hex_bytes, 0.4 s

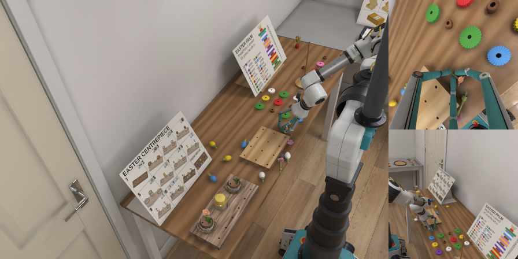R 314 1372 1345, -42 88 22, 78 47 -41, 12, tips 0 -14 199, 10 5 199, -10 6 199. Base. Camera 1388, -7 70 71, 100 10 0

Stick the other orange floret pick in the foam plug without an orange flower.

800800800800800800FFF80080E7FF7D67E980182C7E9801800800800
